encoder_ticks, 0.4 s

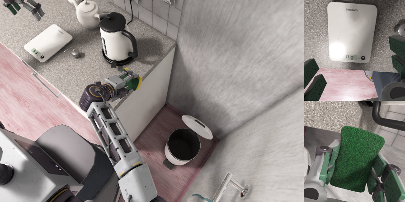R joints 140 42 -110 119 78 -70 167, 580 -92 1039, 80 4 -60, 60 4 80, 53. L joints 151 50 -127 70 -61 115 -146, 531 454 1122, 0 0 -100, 34 -94 0, 112. Torso joints 92. Camera 304 -419 1765, 32 24 -92, 61 -79 1
3646,2526,799,3400,2935,1255,3947,53,3771,2618,599,2842,1357,3355,382,112,92

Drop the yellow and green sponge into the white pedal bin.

3592,2566,747,3357,2898,1211,4008,51,3771,2618,599,2842,1357,3356,382,112,92
